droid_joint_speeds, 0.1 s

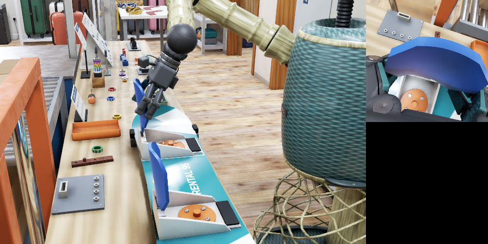R joints 118 20 78 116 81 75 -92, 663 128 188, 51 9 -85, 17 -98 0, 96. Torso joints 455. Base. Camera 570 1203 600, -2 -92 -39, -100 2 0

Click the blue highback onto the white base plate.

[-0.01, -0.01, -0.02, 0.00, -0.02, 0.01, 0.06, 0.23, -0.002, 0.000, 0.000, 0.00]
